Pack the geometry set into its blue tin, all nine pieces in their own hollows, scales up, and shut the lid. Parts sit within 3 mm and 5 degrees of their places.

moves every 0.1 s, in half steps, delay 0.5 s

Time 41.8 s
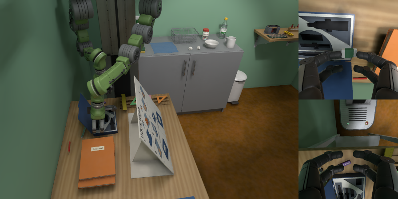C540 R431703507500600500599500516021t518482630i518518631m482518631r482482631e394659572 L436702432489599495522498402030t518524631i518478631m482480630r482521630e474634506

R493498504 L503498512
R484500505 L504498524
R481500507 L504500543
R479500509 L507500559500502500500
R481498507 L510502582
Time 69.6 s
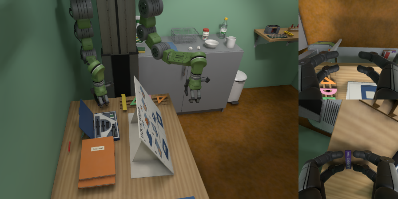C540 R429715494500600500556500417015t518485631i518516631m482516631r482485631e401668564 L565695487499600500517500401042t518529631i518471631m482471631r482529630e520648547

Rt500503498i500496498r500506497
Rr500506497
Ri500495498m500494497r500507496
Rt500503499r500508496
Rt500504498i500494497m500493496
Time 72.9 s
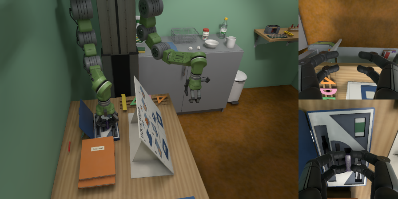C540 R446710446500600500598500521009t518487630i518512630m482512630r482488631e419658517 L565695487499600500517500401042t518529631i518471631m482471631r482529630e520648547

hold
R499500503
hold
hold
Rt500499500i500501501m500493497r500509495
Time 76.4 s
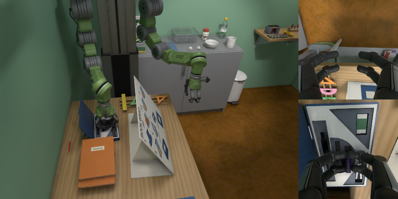C540 R446711444500600500597500523001t518489629i518506628m482512630r482487631e419657516 L565695487499600500517500401042t518529631i518471631m482471631r482529630e520648547

R500500500i500499500m500491496
R501500497t500496502i500505503m500497499r500504498
R501502494m500498499
Rt500498501i500502501m500496498r500506497
Rt500503499i500496498m500492496r500510495
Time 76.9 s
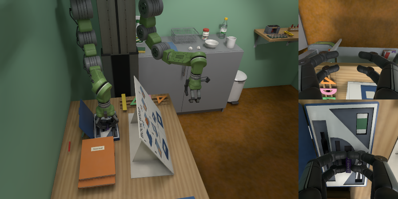C540 R446711444500600500597500523000t518491627i518504626m482512629r482488630e419657516 L565695487500600500517500401042t518529631i518471631m482471631r482529630e520648547

Rt500504498i500494497m500490496r500511495
hold
Ri500498499
Rt500500499i500500499m500492496r500510495
Rt500496502i500506503m500498500r500504499
hold
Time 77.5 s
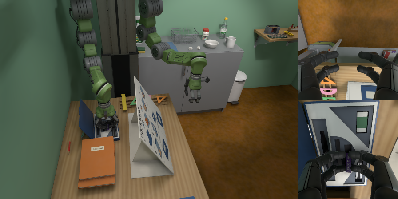C540 R447711443500600500597500522000t518489628i518506627m482513629r482487630e419657515 L565695487500600500517500401042t518529631i518471631m482471631r482529630e520648547

Rt500499501i500502501m500496498r500506497
Rt500503498i500496497m500492496r500510495
Rt500504497i500494496m500491495r500511494
Rt500502499i500497498m500492496r500510495
Rt500498502i500504502m500497499r500504498
Rt500494503i500510504m500502500r500498500
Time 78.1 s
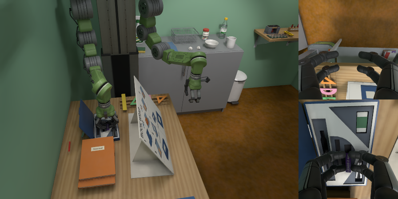C540 R447711443500600500597500522005t518487629i518509629m482512630r482487630e419657515 L565695487500600500517500401042t518529631i518471631m482471631r482529630e520648547

Rt500494503i500511504m500504501r500496501
Rm500505502r500496501
Rm500503501r500496501
Rt500499500r500499500
hold
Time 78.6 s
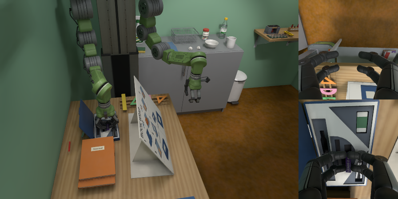C540 R447711443500600500597500522005t518488629i518508628m482513629r482487630e419657515 L565695487500600500517500401042t518529631i518471631m482471631r482529630e520648547

hold
R498498501
hold
hold
hold
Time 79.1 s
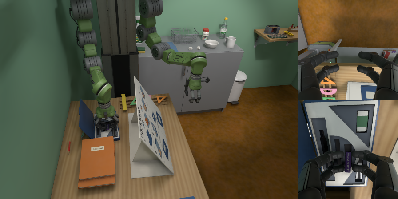C540 R447711443500600500597500523016t518484631i518516630m482516630r482483631e420657515 L565695487499600500517500401042t518529631i518471631m482471631r482529630e520648547

R498498504500498500500
R497498507
R497498507
R496498505
R498498504500498500500
hold
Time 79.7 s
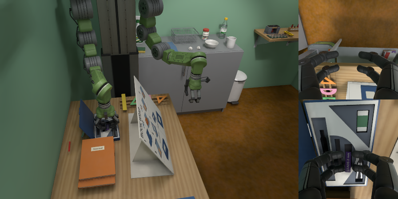C540 R447711443500600500597500523017t518484630i518516630m482516630r482483631e420657515 L565695486499600500517500401042t518529631i518471631m482471631r482529630e520648547

hold
Rt500503500i500498500m500497500r500503500
Rt500505500i500495500m500495500r500505500
Rt500505500r500505500
Rt500499500i500499500m500499500r500501500
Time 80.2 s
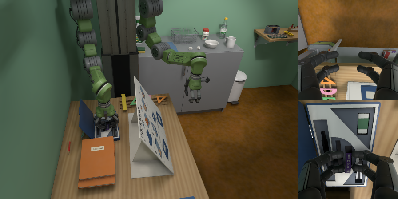C540 R446711444500600500597500524017t518484630i518516630m482516630r482483631e419657516 L565695486499600500517500401042t518529631i518471631m482471631r482529630e520648547

Rt500500499i500498498m500497498r500503498
Rt500501498i500497498m500495497r500505497
hold
Rt500503499i500497499m500495498r500505498
Ri500497499m500494498r500506498
Rr500506497
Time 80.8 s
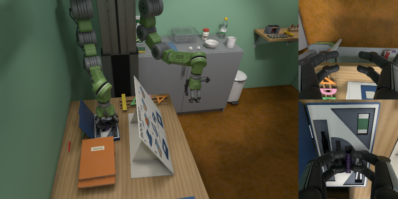C540 R446711444500600500597500524009t518487630i518512630m482513631r482487631e419657516 L565695487499600500517500401042t518529631i518471631m482471631r482529630e520648547

hold
hold
hold
R499500498
R500500496
R500500496
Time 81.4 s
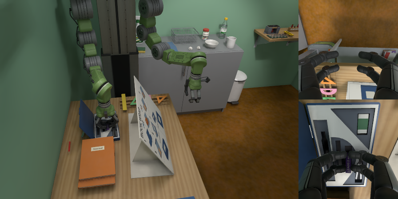C540 R446711444500600500597500524001t518490629i518507628m482512630r482487630e419657516 L565695487499600500517500401042t518529631i518471631m482471631r482529630e520648547

R500500496
R500500496
hold
hold
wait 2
Ri500501500m500495497r500505497
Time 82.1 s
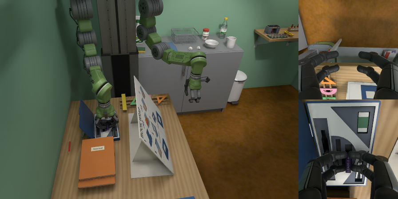C540 R447710443500600500597500524001t518490629i518507628m482512630r482487630e420657515 L565695487499600500517500401042t518529631i518471631m482471631r482529630e520648547

Rt500497501i500504501m500499499r500502499
Rt500494502i500508503m500503500r500498500
Rt500494502i500508503m500504501r500497501
Rt500496501i500506502m500505501r500496501
Rm500503501
Rr500499500
hold
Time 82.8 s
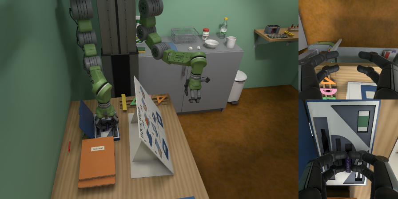C540 R447710443500600500597500524004t518489629i518509628m482512630r482487630e420657515 L565695487499600500517500401042t518529631i518471631m482471631r482529630e520648547

hold
hold
R498498504
R497498507499502498500
R498500508
hold
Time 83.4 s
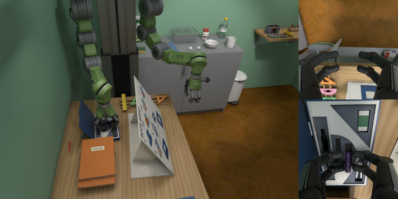C540 R447711443500600500597500524017t518484630i518516631m482517631r482483631e420657514 L565695487499600500517500401042t518529631i518471631m482471631r482529630e520648547

R499498506
Rt500503500i500497500m500497500r500503500
Rt500505500i500495500m500495500r500505500
R498500501t500505500i500495500m500495500r500505500
Rt500500499i500498499m500498499r500501499
Rt500501498i500496497m500496497r500504497
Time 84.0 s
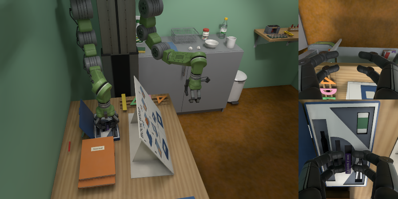C540 R447711444500600500597500524017t518484630i518516631m482517631r482483631e419658516 L565695487499600500517500401042t518529631i518471631m482471631r482529630e520648547

Ri500496497m500495497r500505497
Rt500502499
Rt500502500i500497499m500495498r500506498
hold
hold
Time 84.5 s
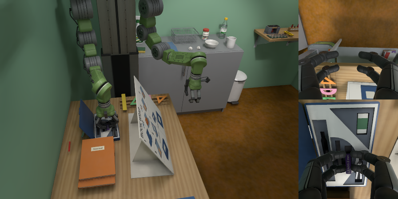C540 R447711444500600500597500524008t518488630i518512630m482513631r482487630e419658516 L565695487499600500517500401042t518529631i518471631m482471631r482529630e520648547

hold
Rm500494497
hold
R499500498
R500500496
R500500496
R500500496r500506497
hold
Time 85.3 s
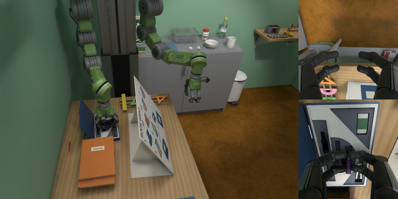C540 R446711444500600500597500523000t518490629i518507628m482513630r482488630e419658516 L565695487499600500517500401042t518529631i518471631m482471631r482529630e520648547

hold
hold
hold
Ri500501500m500495498r500505497
Rt500497501i500504502m500499500r500502499
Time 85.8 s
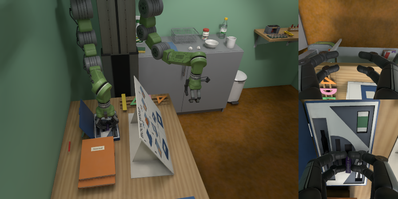C540 R447710443500600500597500523000t518490629i518507628m482512630r482487630e419657515 L565695487499600500517500401042t518529631i518471631m482471631r482529630e520648547

Rt500494502i500508503m500503501r500498500
Rt500494502i500509503m500504501r500496501
Rt500496501m500505501r500496501
Rm500503500
Rm500501500r500499500
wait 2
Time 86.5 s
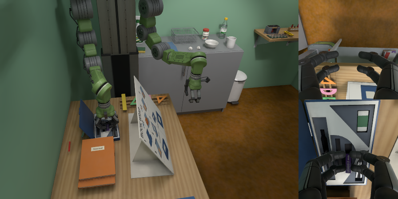C540 R447711443500600500597500523012t518485630i518513630m482514630r482486630e419657515 L565695487499600500517500401042t518529631i518471631m482471631r482529630e520648547

hold
Rt500506500i500495500m500495500r500505500
hold
Ri500495500m500495500r500505500
Rt500499499i500499499m500499499r500501499
Rt500500498i500497497m500496497r500504497
Rt500501498i500496497m500495497r500506496
Rt500503499i500495498m500494497r500507497
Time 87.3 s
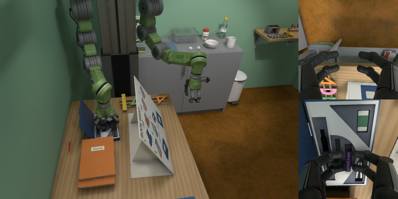C540 R447711443500600500597500524012t518487631i518515631m482515631r482486631e419657515 L565695486499600500517500401042t518529631i518471631m482471631r482529630e520648547

hold
hold
hold
R499500503
R499500506
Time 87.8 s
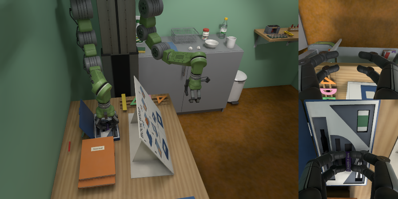C540 R447711443500600500597500524004t518489629i518509628m482513630r482488630e419657515 L565695487499600500517500401042t518529631i518471631m482471631r482529630e520648547

R498498511
R497498514
R497498514r500506497
R497500514
R496498512
R498498511
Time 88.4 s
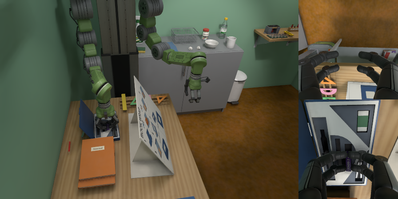C540 R447711443500600500597500524000t518491629i518507628m482513630r482488630e419657516 L565695486499600500517500401042t518529631i518471631m482471631r482529630e520648547

R498498508
hold
hold
hold
R497500502
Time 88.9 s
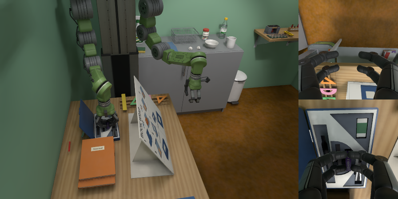C540 R446711446500600500597500524000t518491629i518507628m482513630r482488630e418659518 L565695487499600500517500401042t518529631i518471631m482471631r482529630e520648547

R496500505
hold
hold
R498498501
hold
hold
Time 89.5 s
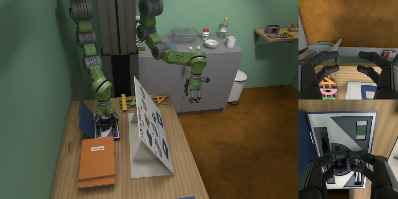C540 R446711447500600500597500524000t518491629i518507628m482513630r482488630e418659519 L565695486499600500517500401042t518529631i518471631m482471631r482529630e520648547

Rt500498500i500502501m500497498r500503498
Rt500495501i500507502m500501499r500499499
Rt500493502i500509503m500504501r500496500
Ri500508502m500504501
hold
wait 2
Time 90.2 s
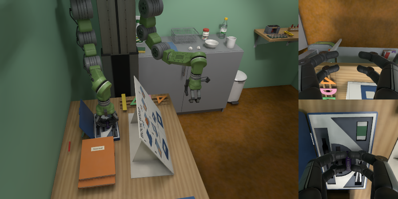C540 R446711447500600500597500524004t518489629i518509628m482513630r482488630e418659519 L565695486499600500517500401042t518529631i518471631m482471631r482529630e520648547

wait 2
R499490506500498500500
R497482509500494500500t500501500i500499500m500499500r500501500
R497482514500482500500
R496488519500466500500
R497492525500452500500i500499500m500499500
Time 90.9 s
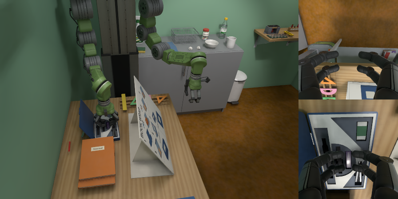C540 R446711447500600500597500524017t518484631i518516631m482516631r482484630e418659519 L565695486499600500517500401042t518529631i518471631m482471631r482529630e520648547

R496494531500444500500
R497494533500438500500
R496496534501434502500
R496496534501434502500
R496498534500434500500
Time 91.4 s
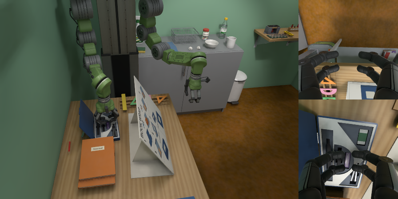C540 R445707451500600500589500545015t518485631i518516630m482515631r482485630e417659522 L565695487499600500517500401042t518529631i518471631m482471631r482529630e520648547

R496498534500434500500
R496498534500434500500
R496498534500436500500
R497498533500438500500
R498498530500446500500
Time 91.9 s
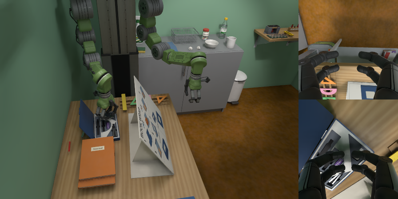C540 R445706460500600500549500587014t518485631i518515630m482515630r482485630e415659530 L565695487499600500517500401042t518529631i518471631m482471631r482529630e520648547

R496500524500454500500
R497504518502468499500
R497508514502480499500
hold
R498502504
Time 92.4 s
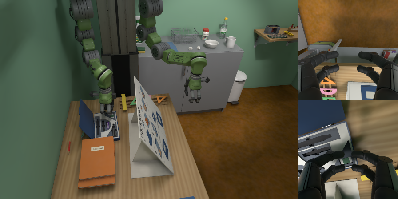C540 R444706468500600499494501600014t518485631i518515630m482515630r482485630e412658537 L565695487499600500517500401042t518529631i518471631m482471631r482529630e520648547

R499498503500500500500
hold
R498502501
R498510501e499494503 Le502502499
R499518503
